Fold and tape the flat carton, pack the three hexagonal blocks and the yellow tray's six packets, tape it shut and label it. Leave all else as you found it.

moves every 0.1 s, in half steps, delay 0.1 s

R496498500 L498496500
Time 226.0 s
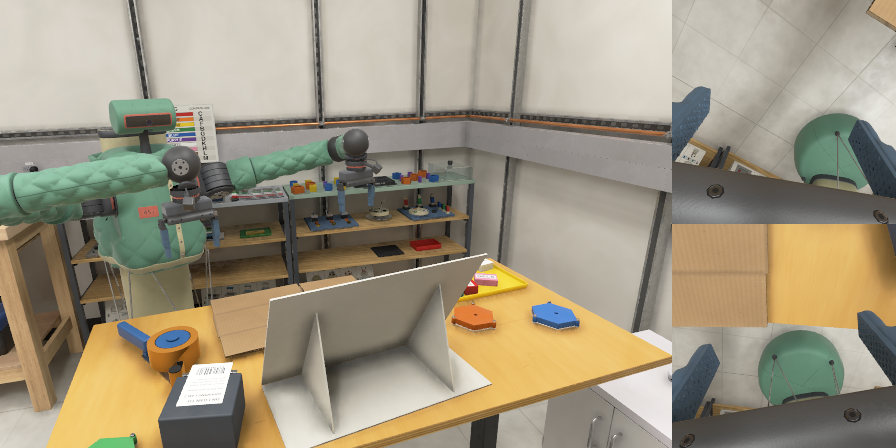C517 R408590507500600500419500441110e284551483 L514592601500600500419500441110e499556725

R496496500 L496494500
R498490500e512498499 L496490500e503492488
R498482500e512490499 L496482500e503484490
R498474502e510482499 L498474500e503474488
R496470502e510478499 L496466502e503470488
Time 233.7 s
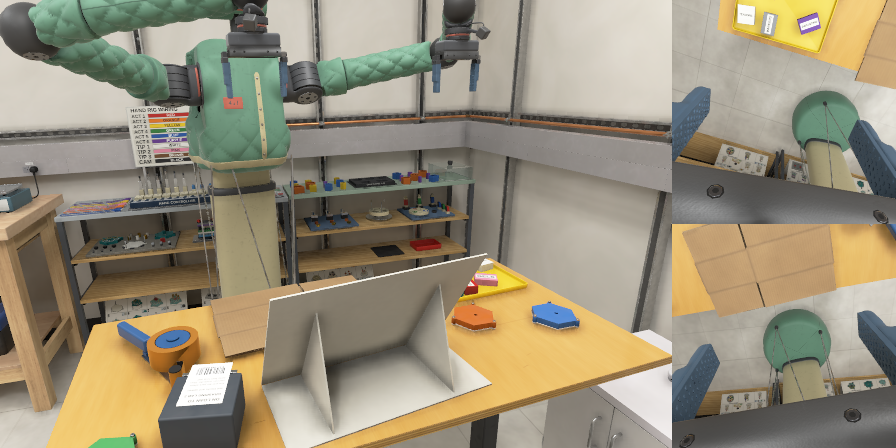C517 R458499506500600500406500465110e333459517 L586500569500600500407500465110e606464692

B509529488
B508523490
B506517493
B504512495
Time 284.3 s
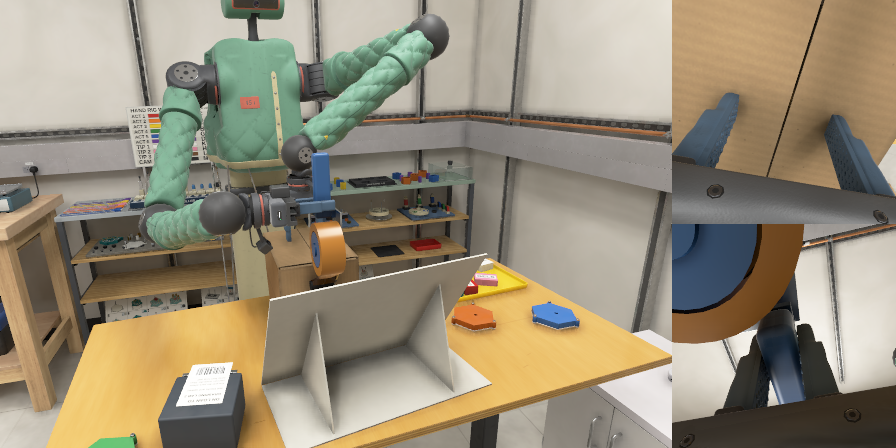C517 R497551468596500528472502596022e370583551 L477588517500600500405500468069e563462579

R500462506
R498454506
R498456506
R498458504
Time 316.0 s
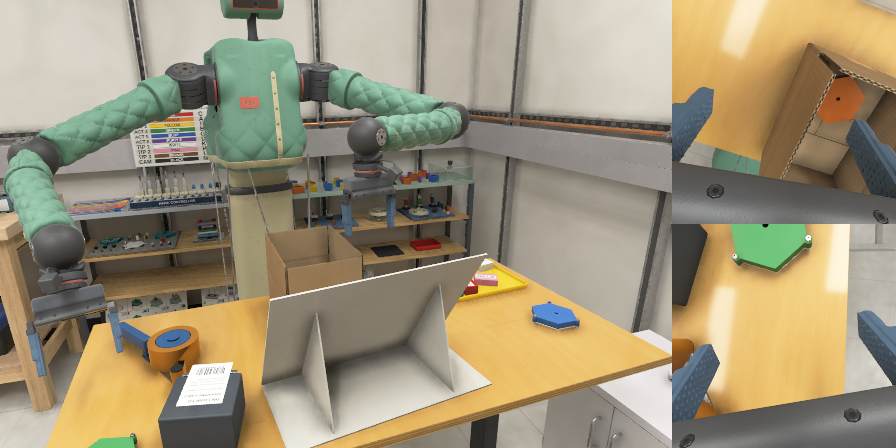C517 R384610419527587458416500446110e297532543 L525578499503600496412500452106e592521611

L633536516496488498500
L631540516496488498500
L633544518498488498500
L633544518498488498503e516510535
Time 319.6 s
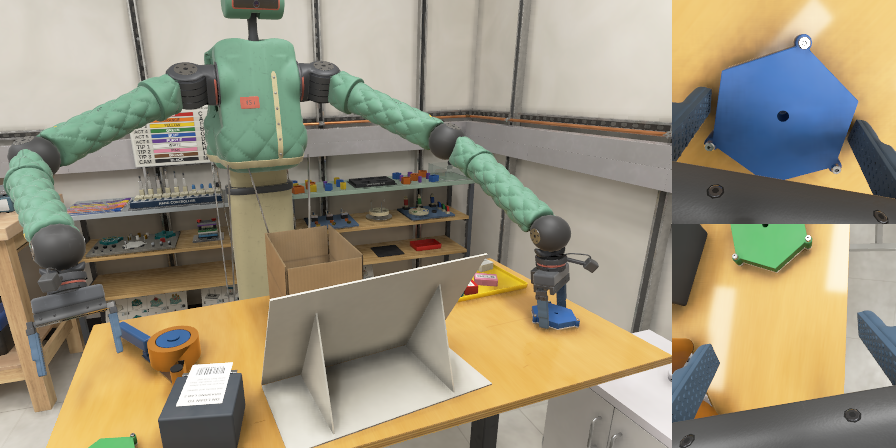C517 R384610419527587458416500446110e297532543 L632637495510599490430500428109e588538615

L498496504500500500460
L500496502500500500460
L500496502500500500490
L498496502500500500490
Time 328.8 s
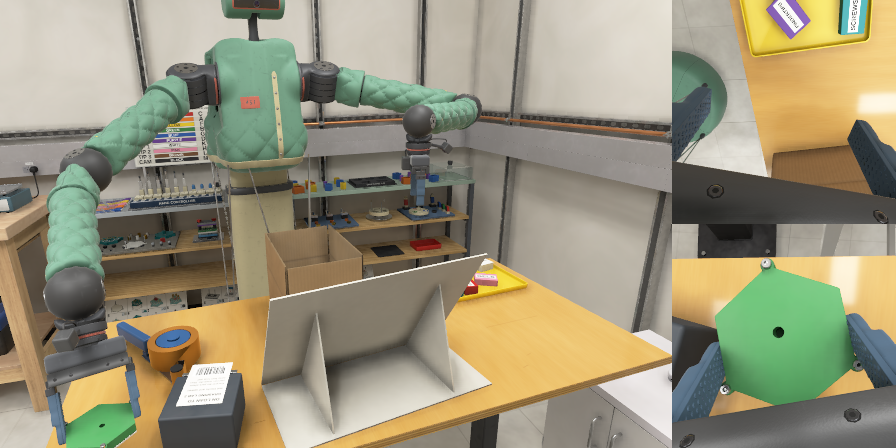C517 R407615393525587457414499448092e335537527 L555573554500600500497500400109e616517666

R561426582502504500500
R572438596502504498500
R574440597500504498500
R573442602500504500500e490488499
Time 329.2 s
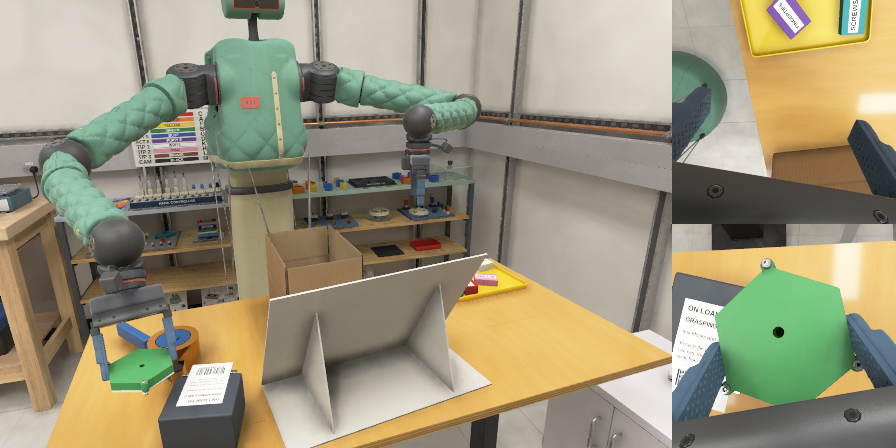C517 R419603408524587456413500451092e326533528 L556573554500600500497500400109e616517666

R575440603500506500500e498486496
R575440601502506500500e508490494
R575444601502504500500e516498493
R575442601502504500500e521496491
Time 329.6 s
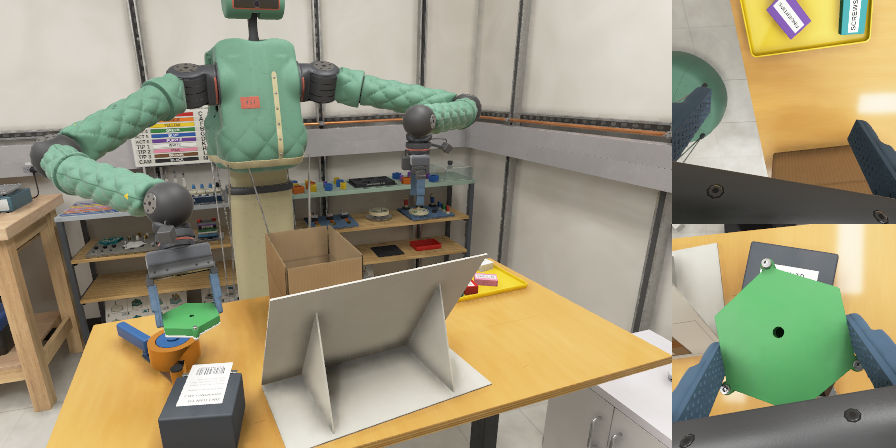C517 R436590431522587455411499455092e321530529 L556573554500600500497500400109e616517666

R575442601500506498500e525498490
R575446601500506498500e533500488
R575452603500504500500e541502485
R577460605500504500500e549506485
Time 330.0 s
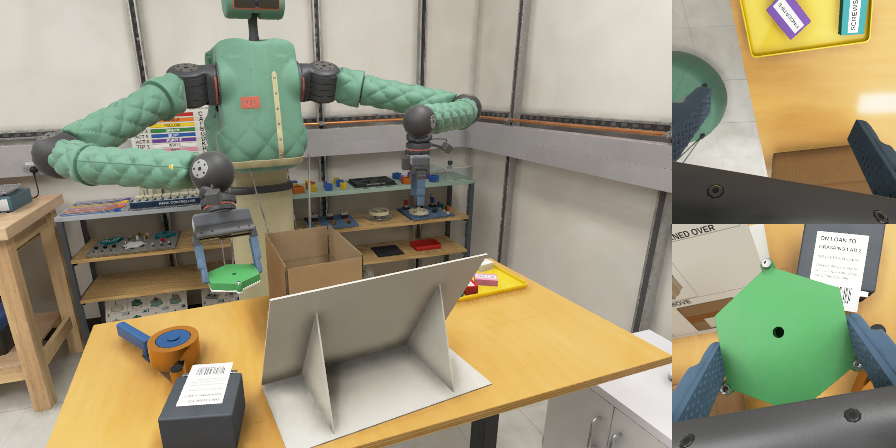C517 R452580451521586454409500458092e324529527 L556573554500600500497500400109e616517666

R577468607500506500500e555512486
R577478609502506500500e563516486
R577484609502504500500e569518486
R577488609500504500500e575522487
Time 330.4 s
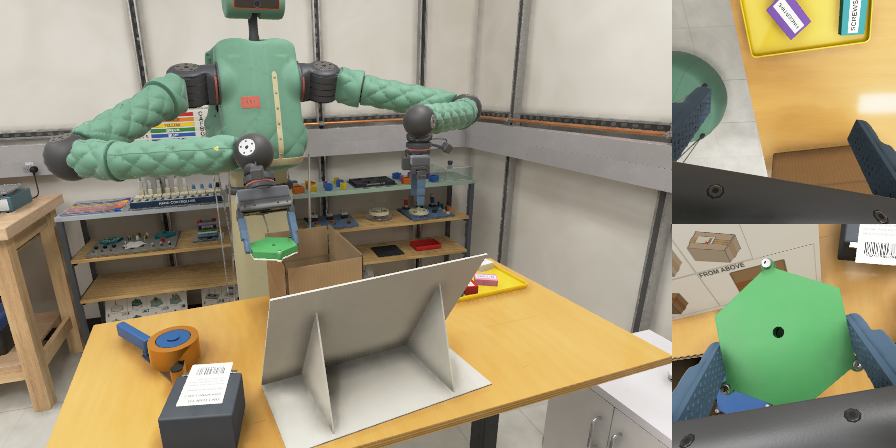C517 R469575473519587454408500462092e335531525 L556573554500600500497500400109e616517666

R575490605500506500500e579520489
R568506598500506500500
R557530581500504500500
R533566552500504500500
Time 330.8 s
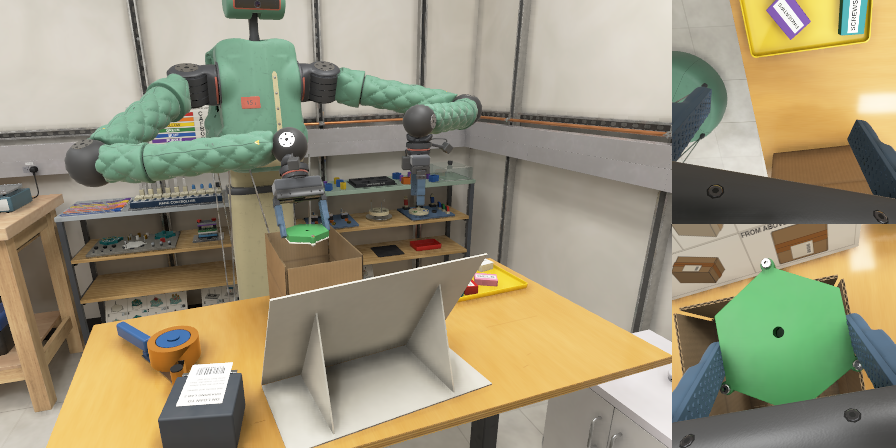C517 R482576490517587453406499465092e345534523 L556573554500600500497500400109e616517665

R516594529500506498500e531554518
R503620510e517556523
R498630504e514558525
R496628502e514560527
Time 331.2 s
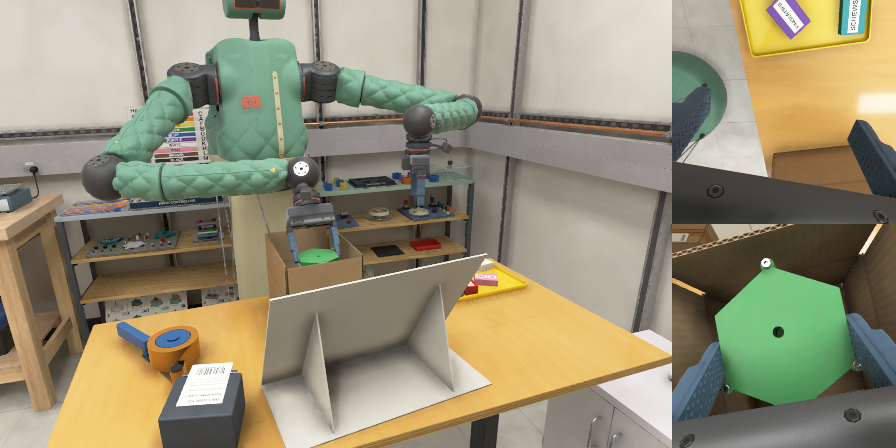C517 R486601495516587452405500468092e351547528 L556573554500600500497500400109e616517665

R496622502e516556527
R498590502e515540519
R496558502
R496522500
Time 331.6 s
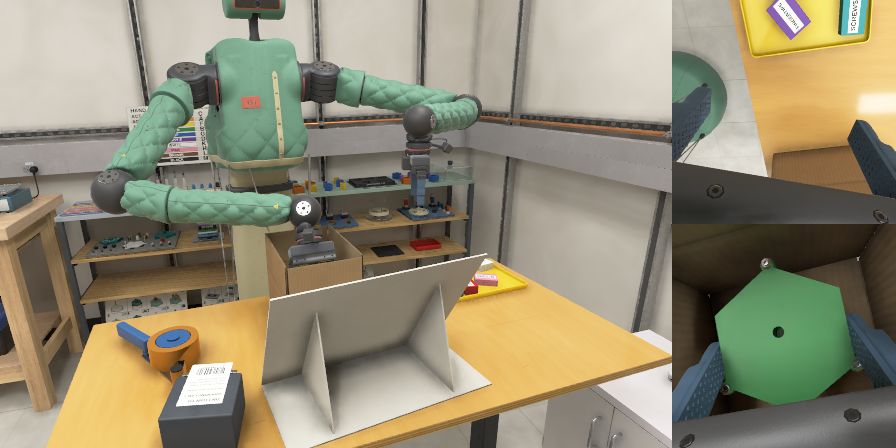C517 R486621496516586452405500468092e352556532 L556573554500600500497500400109e616517665

R498506500500500500514
R498496500
hold
hold
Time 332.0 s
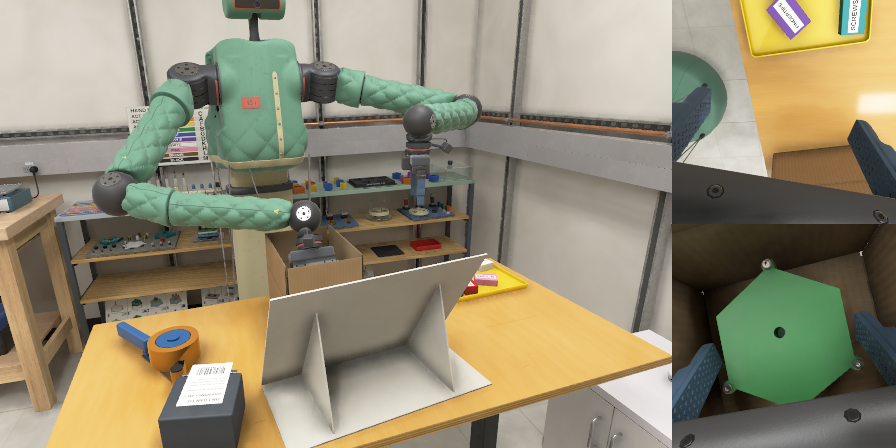C517 R486622495516587452405500468106e352556532 L556573554500600500497500400109e616517665

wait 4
R494496500
hold
hold
hold
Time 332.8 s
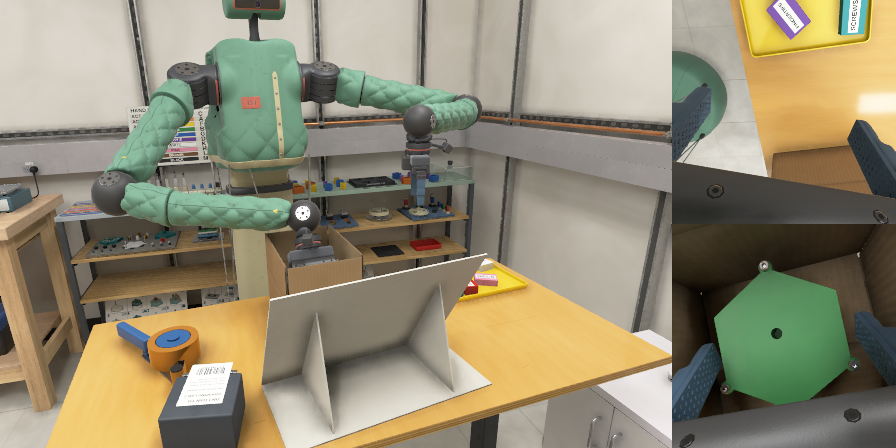C517 R486622495516587452405500468106e352556532 L556573554500600500497500400109e616517665

R498442500 L523534485500496498493
R498386500e502456476 L548572469500492500485
R498354500e502440468 L562594462500490500500
R496362504502500502494e506442472 L564590462500490500492
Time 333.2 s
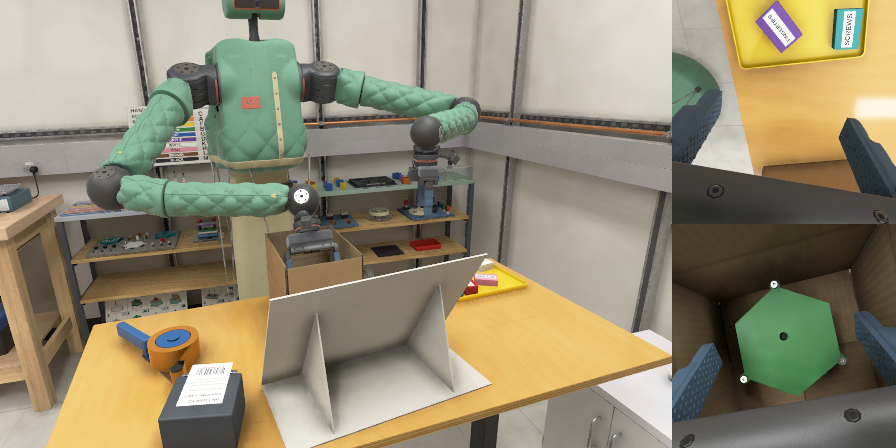C517 R486607495516586452405500468106e351552530 L562583550500600500501500400094e615519665

R494362504508500503500e508440471 L564590460500490498500
R484370507516500505491 L562590460500490498492
R459398513520500507500 L560592460498490498500
R431432520520500507494 L558584464498490500500e482534463
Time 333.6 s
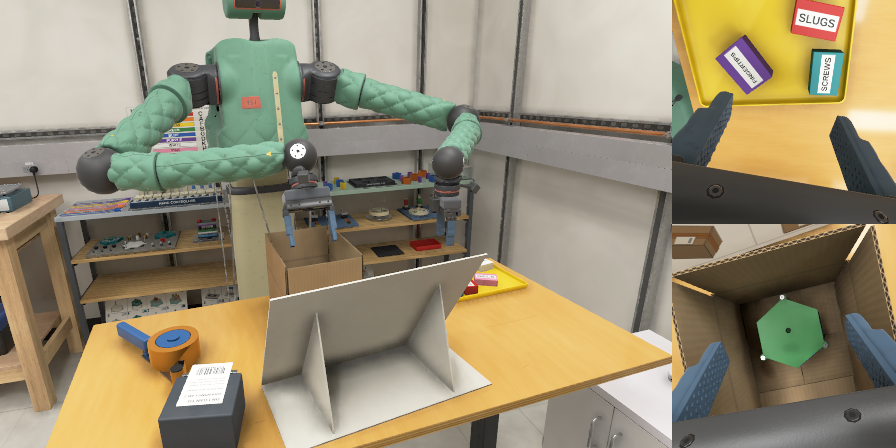C517 R484581496514590459405500468093e350539524 L575602541500600501508501400078e613526661

R398468529520500507500 L535552480
R372488534520500507493e403488518
R360504537521502509500e393488525 L498496500
R360508537521502509493
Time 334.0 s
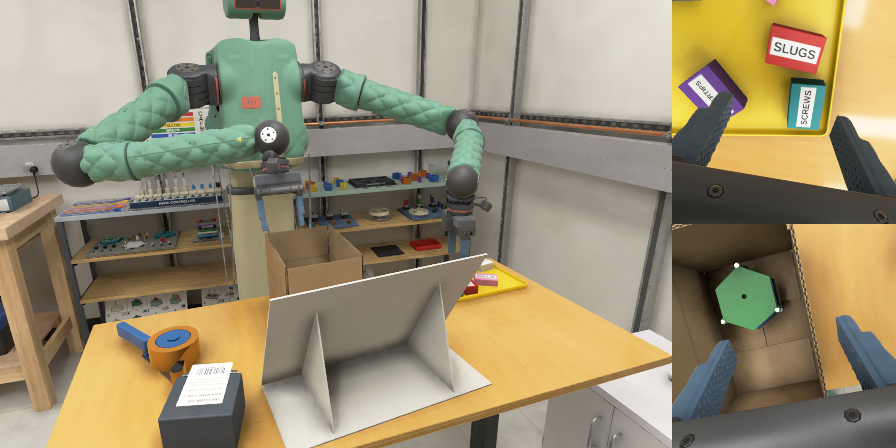C517 R463575502510595472405500468080e334534526 L582612537500600500512500401078e611529658

R368514534521500509500
R372522534520500507494
R370534534520500507500
R364548535521500509493e397490555
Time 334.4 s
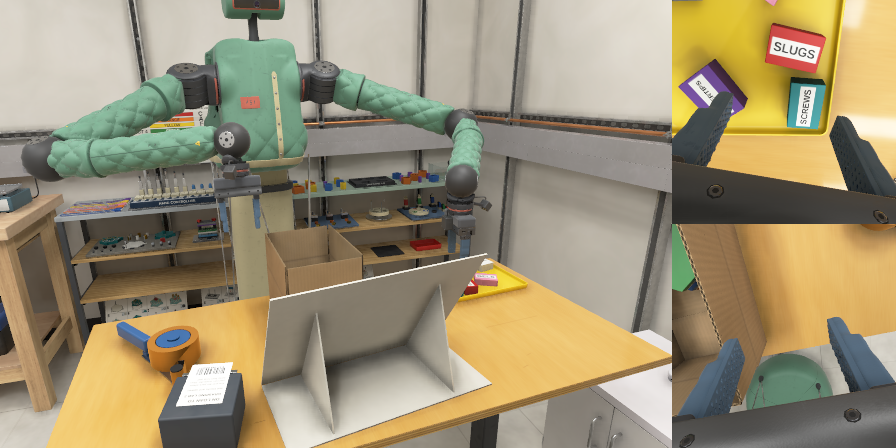C517 R436579509505599485405500468067e311532534 L582612537500600500512500401078e611530658

R364558535523502509500e401486556
R380556532520502507500
R425536521
R468514508
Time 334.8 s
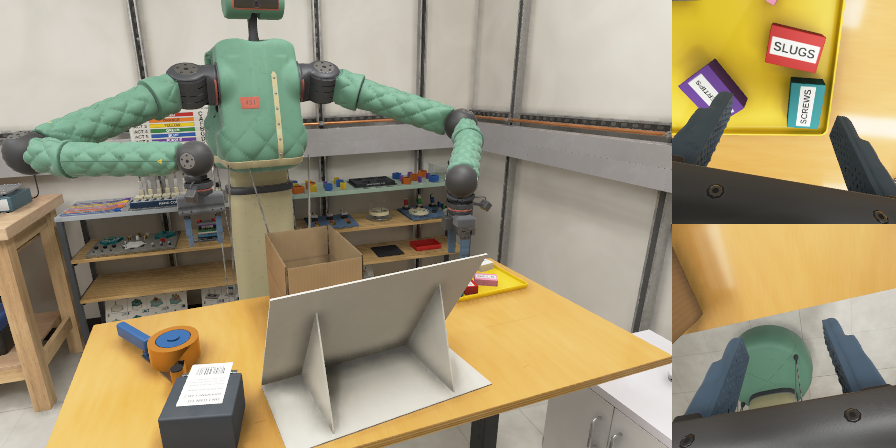C517 R411590516500600499405500469060e290529547 L582612537500600500512500401078e611530658

hold
R502498500502500502500
hold
R498498502500500500500
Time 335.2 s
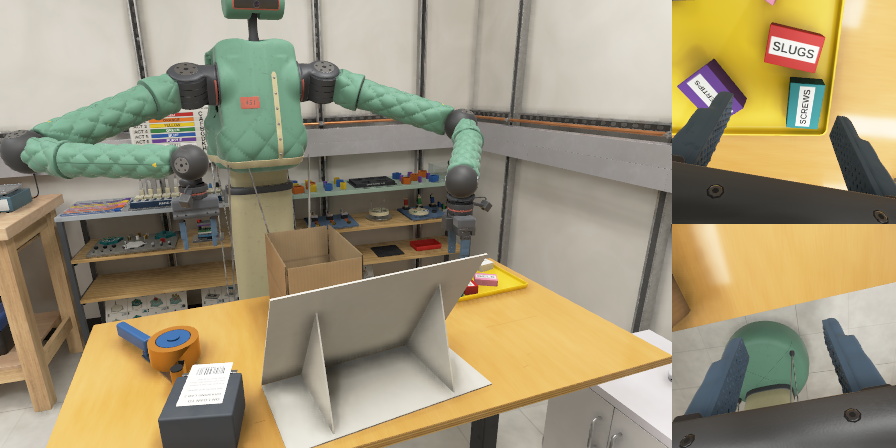C517 R410591516500600500405500469060e287529549 L582612537500600500511500401078e611530657

hold
hold
hold
R500498502
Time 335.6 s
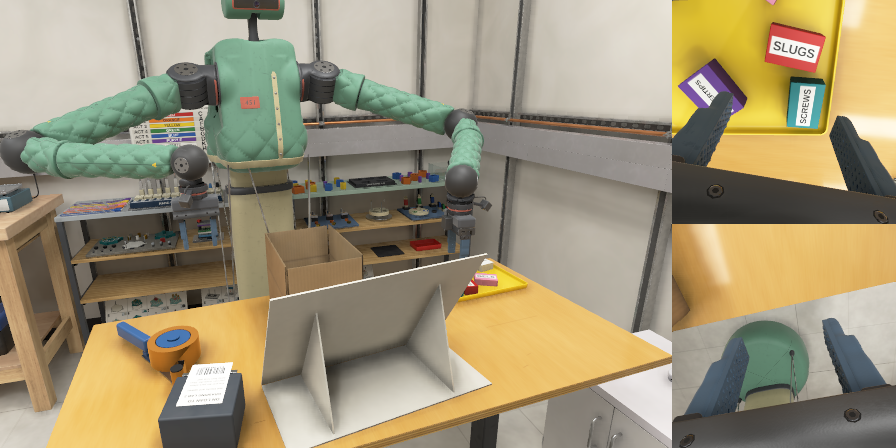C517 R409591516500600500405500469060e287529549 L582612537500600500511500401078e611530658

hold
hold
R498498502
hold
L508516503
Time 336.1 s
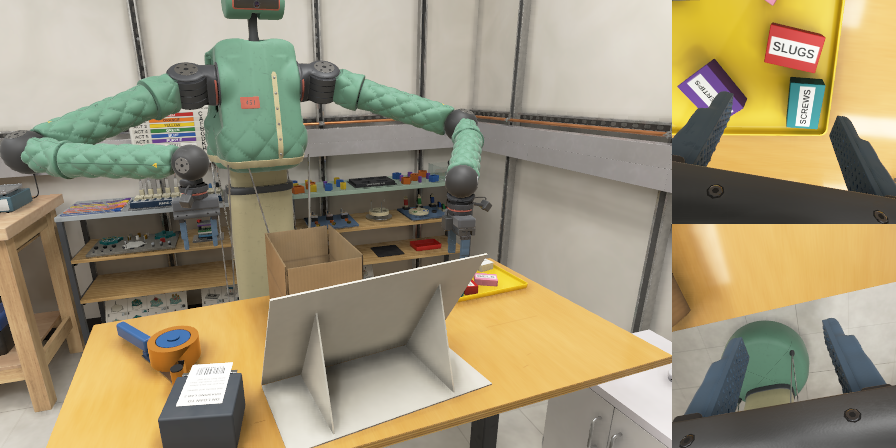C517 R410591516500600500405500469060e288529549 L582612537500600500512500401078e611530658

L528550504500498500500
R498498502 L536576506
L530582506
L516570503
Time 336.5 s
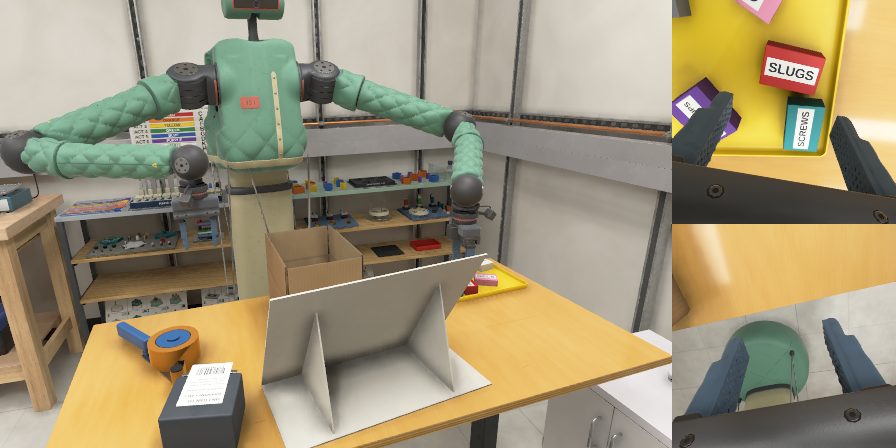C517 R409591516500600500405500469060e288529549 L586621537500600500512500401078e610533658

L504552502
L500532502e489516479
hold
hold
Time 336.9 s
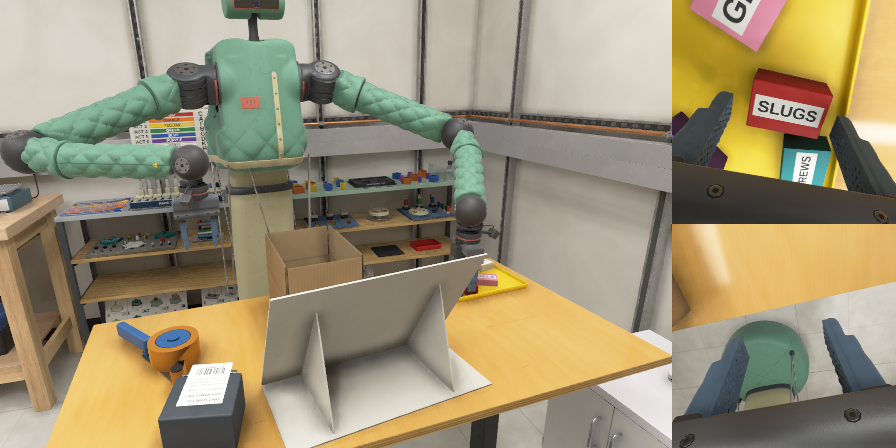C517 R410591517500600500405500469060e287529549 L589634537500600500512500401078e608537656

hold
L498496502500500498460
L498498502500500498460
L498498500500500500460
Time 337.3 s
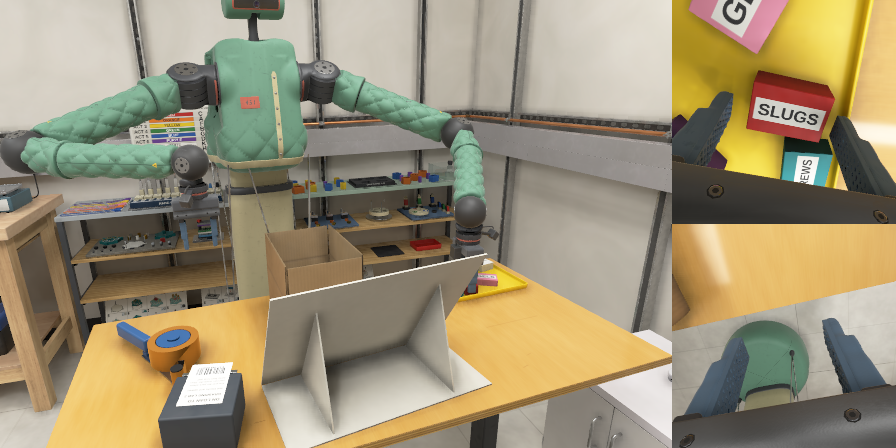C517 R410591517500600500405500469060e287529549 L589634537500600500512500401078e608537656

L498498500500500500460
L498496502500500500490
L498496502500500500490
L498496502500500500490
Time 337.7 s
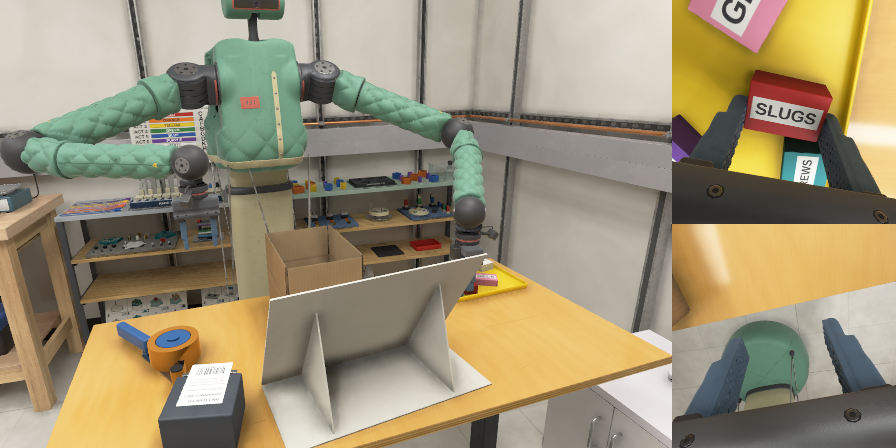C517 R410591517500600500405500469060e287529549 L589634537500600500512500401055e608537656

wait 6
L500496500
hold
hold
L498496500
hold
L498488500
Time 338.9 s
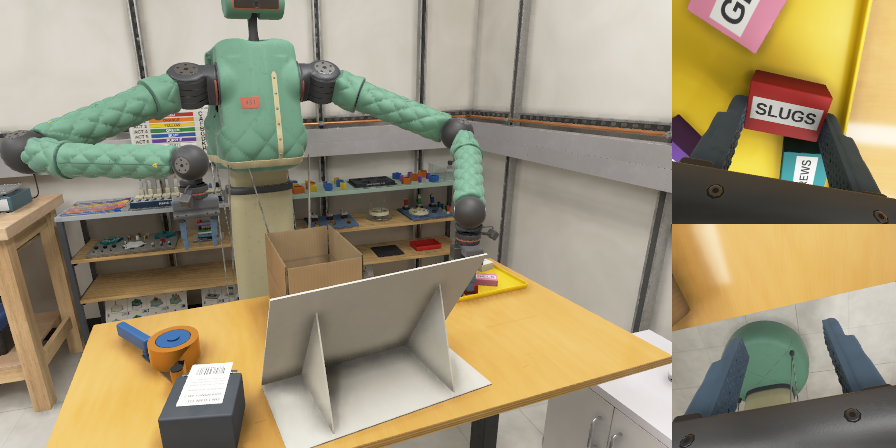C517 R410591517500600500405500469060e287529549 L589634537500600500512500401055e608537656

L496444502
L492398501
L470378498498496500500
L444392496500494500500e505472482
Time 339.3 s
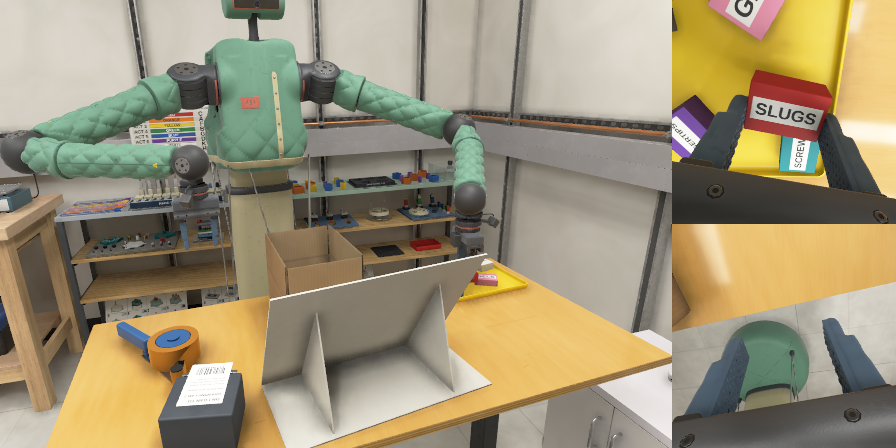C517 R410591516500600500405500469060e287529549 L588621537500600500513500401055e609534658

L413412492e498484466
L395424485502496500500e491496454
L383432485500494500500e485506447
L383434485500494500500e482506445
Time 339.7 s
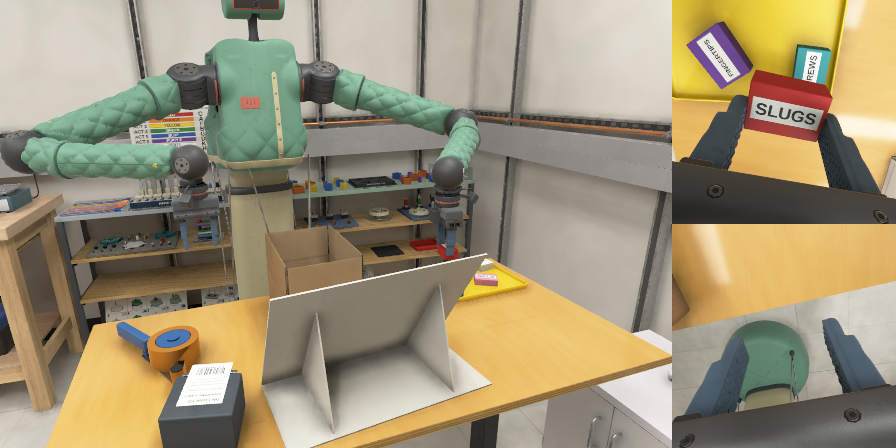C517 R410591516500600500405500469060e287529549 L567603535501600500517500401055e610529653

L383434487500494502500e480506439
L383434487500494502500
L385434487500494500500
L385434487500494500500
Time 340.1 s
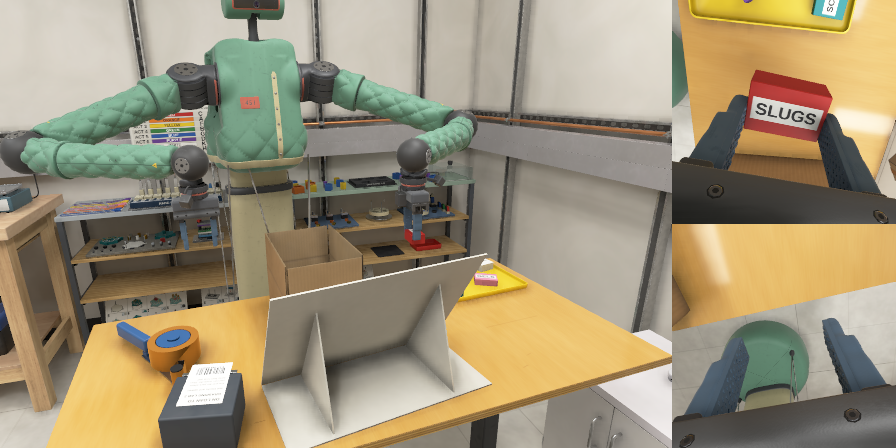C517 R409591517500600500405500469060e287529549 L546592532500600500521500402055e607530645

L383440487e465506420
L381446488500496500500e461506416
L379454486500494500500e452512411
L377462486500494500500e446516409
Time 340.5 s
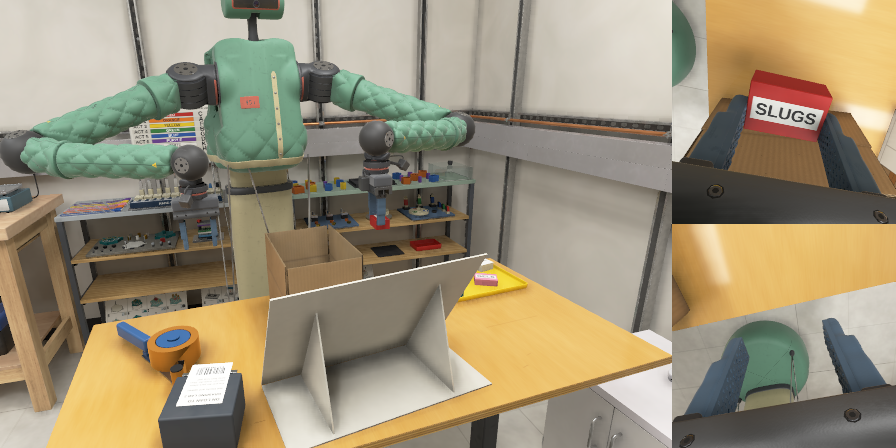C517 R409591516500600500405500469060e287529549 L522580530500600500524500403055e601531631

L373472486500494500500e440518408
L373480488500494500500e434520410
L383496489500494502500e433526420
L397514491500496500500e436530432
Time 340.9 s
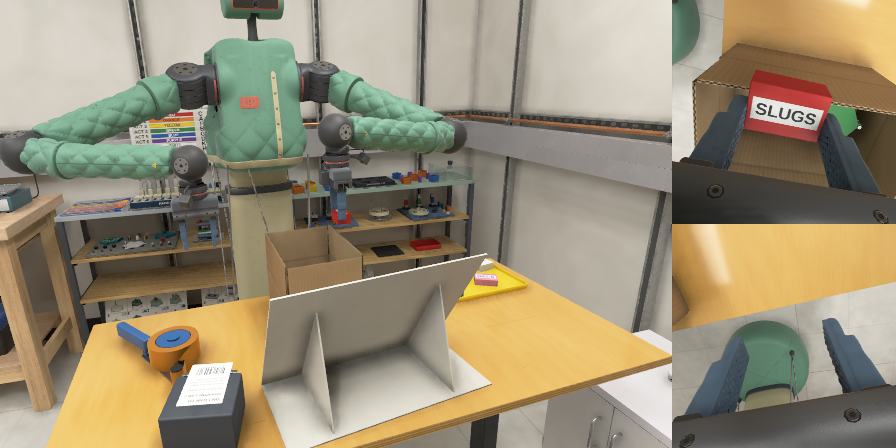C517 R409591516500600500405500469060e287529549 L496576527501600500529500404055e590534614

L430550494500494500500e449540459
L460580499e463546484
L484608501498496502500e474554506
L496620502e479554513
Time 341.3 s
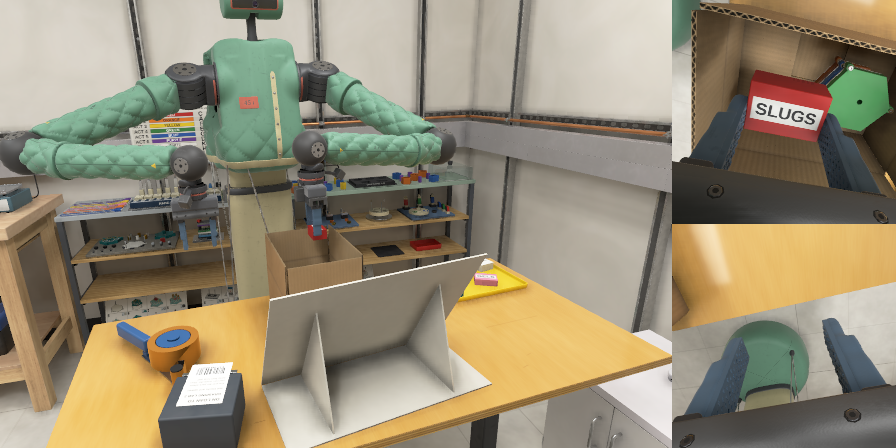C517 R409591516500600500405500469060e288529549 L482591525500600500532500405055e579544606

L504628504e479554515
L504626504e477552514
L502626504e475552514
L502620504e473550510
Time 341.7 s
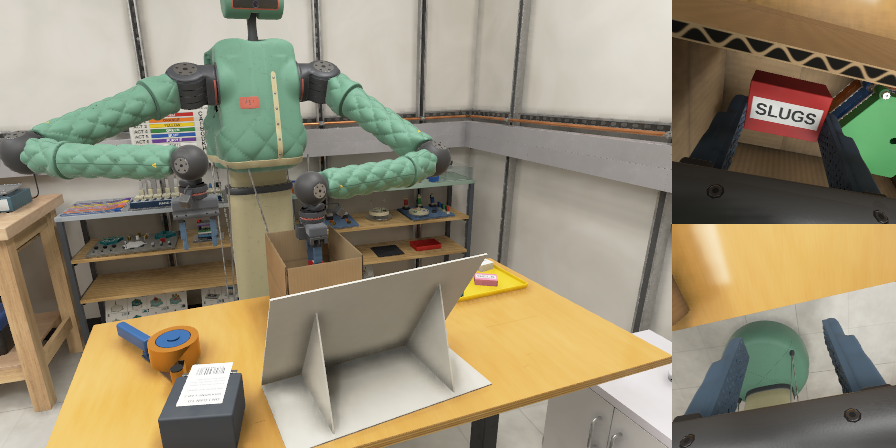C517 R409591516500600500405500469060e287529549 L482618525500600500533500405055e575554610

L504590502e476538506
L504554502e482524501
L502522504
L502506504500500500513
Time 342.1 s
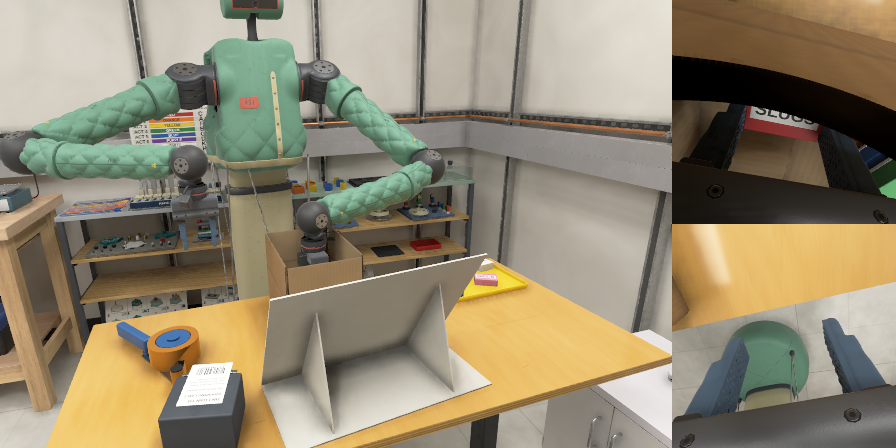C517 R409591516500600500405500469060e288529549 L482632525500600500532500405055e573559612

hold
hold
hold
hold
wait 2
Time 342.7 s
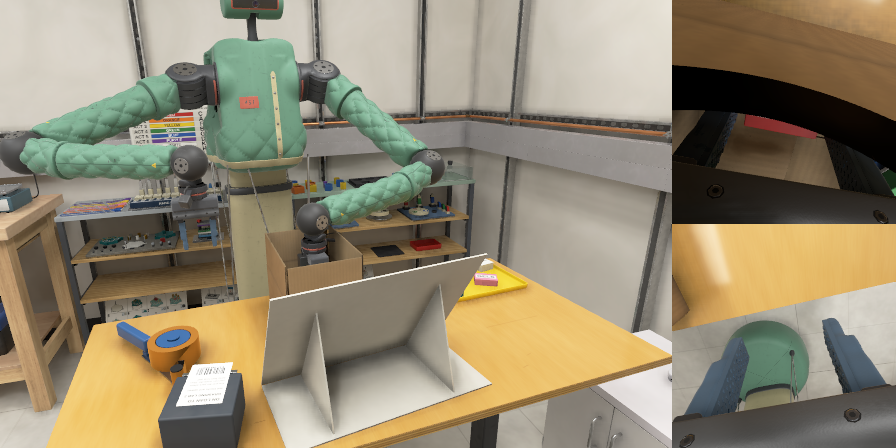C517 R409591516500600500405500469060e288529549 L483632525500600500532500405068e573560612

hold
L504498504
hold
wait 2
L500444502
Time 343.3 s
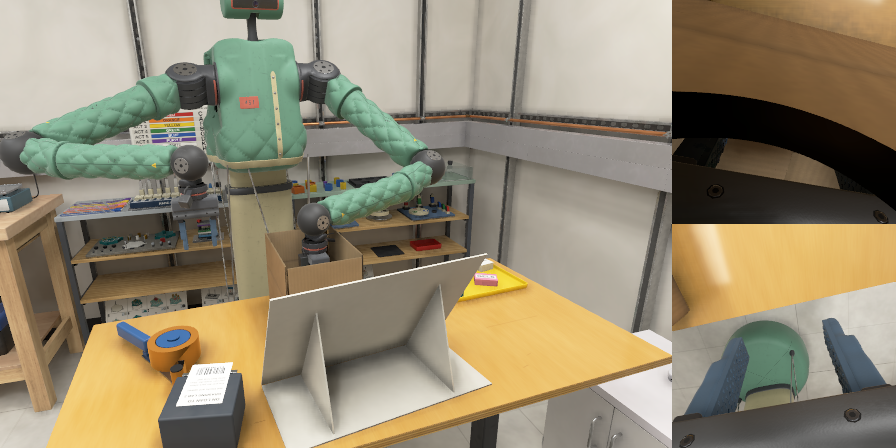C517 R409591516500600500405500469060e288529549 L483632525500600500532500405068e573560612

L500390502e513460479
L500360500e518446475
L500362502e514448473
L500362504e510450473
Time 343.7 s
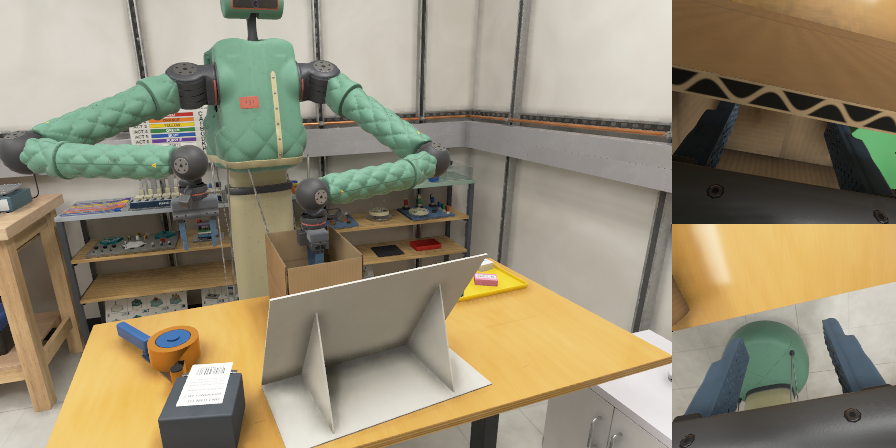C517 R409591516500600500405500469060e288529549 L483612525500600500532500405068e576553610

L502366504e508450473
L508372505e511450477
L519382511500500500503e515452485
L543416521e529462512
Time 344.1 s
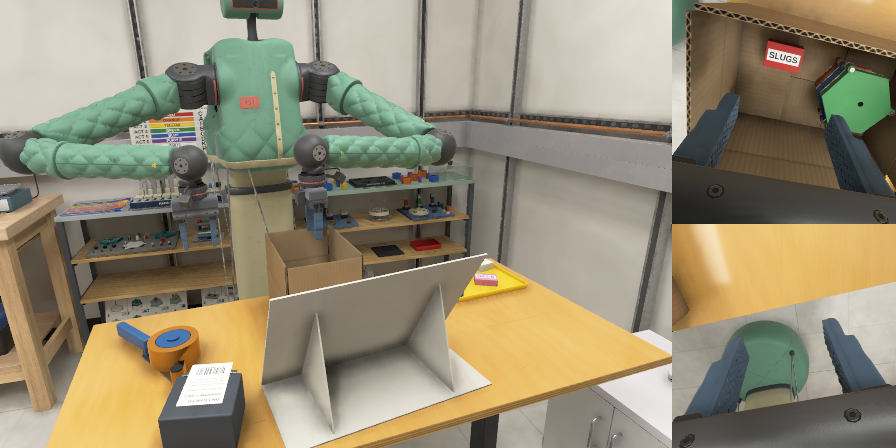C517 R409591516500600500405500469060e288529549 L484585526500600500533500405068e580542606

L570446532500498500504e543472539
L597480546e558480568
L616500555e564486588
L622516556e562486598
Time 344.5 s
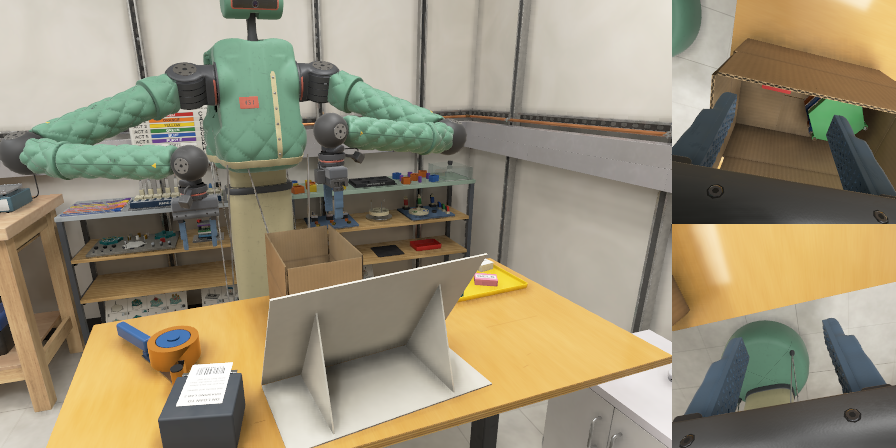C517 R409591516500600500405500469060e288529549 L503576534500600499533499406072e594534621

L620524554502498500503e556484599
L620532552e553486601
L613536551e544488597
L611544551e538488596
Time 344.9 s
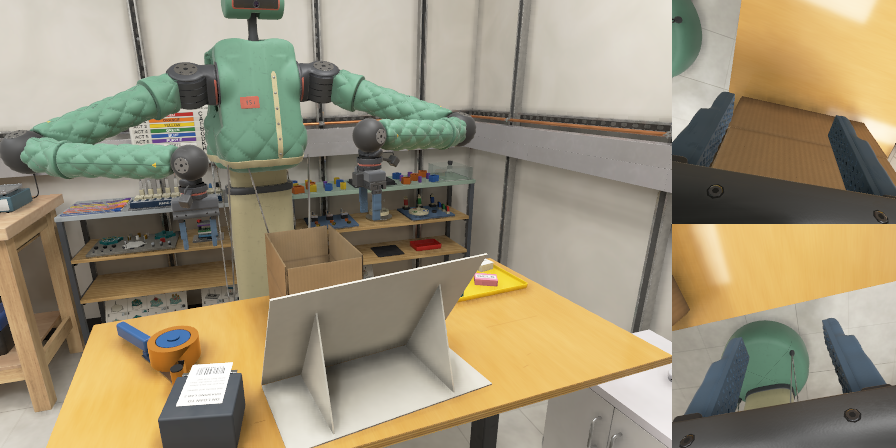C517 R409591517500600500405500469060e287529549 L524582543500600500534500406075e603531637

L609548549e532486592
L609552551e526488587
L611552551500498500504e523484585
L613554551
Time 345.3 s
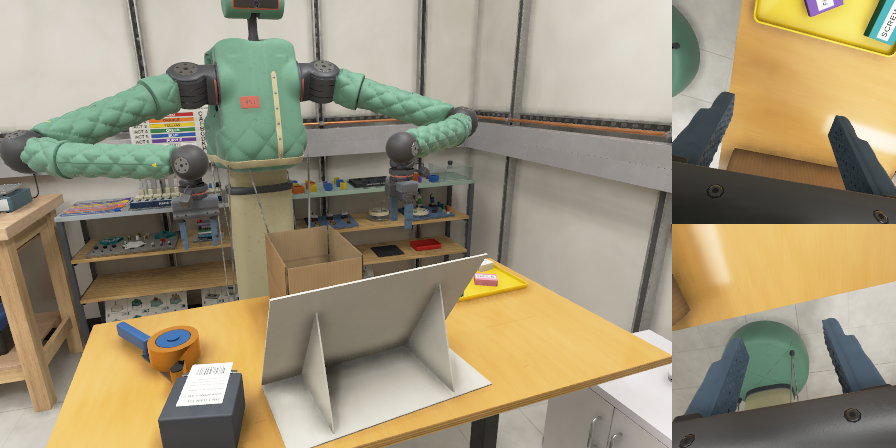C517 R409591517500600500405500469060e287529549 L547592552500600500534500406075e611528658

L613552551
L609552551
L609552551
L609552549498498498500
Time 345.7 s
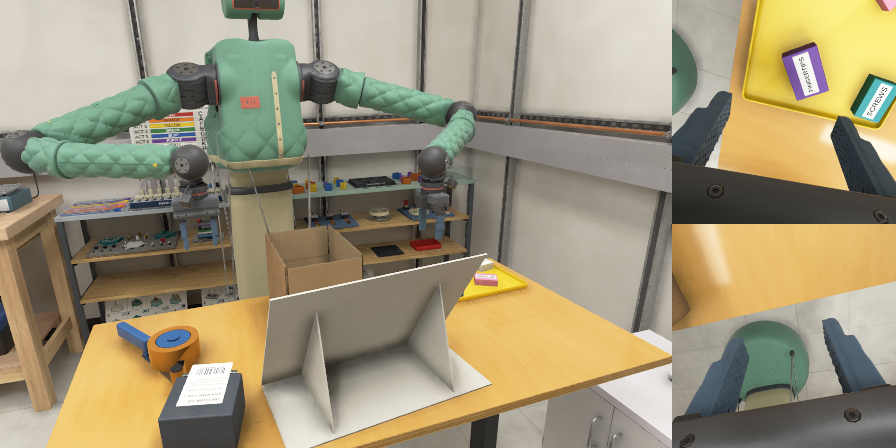C517 R410591517500600500405500469060e288529549 L573605563500600500535501406079e616523679

L603550548498498498503e505482544
L564528530
L525508512500500500500
hold
